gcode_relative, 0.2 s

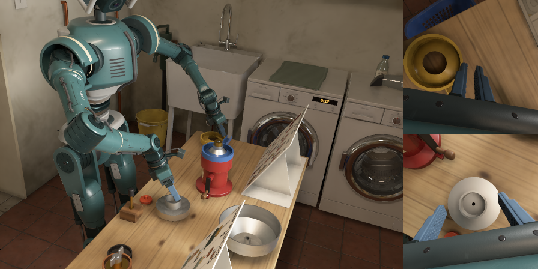R 384 -125 99, 35 26 -90, 60 -80 1, 90. L 391 394 89, 28 32 -90, 75 -66 0, 13. Base. Camera 840 -1184 914, -29 84 -46, 93 36 7

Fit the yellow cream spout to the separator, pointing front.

T2 G91 G1 X-4.9 Y9.7 Z-7.9 A0.4 B0.0 C5.4 S13.5
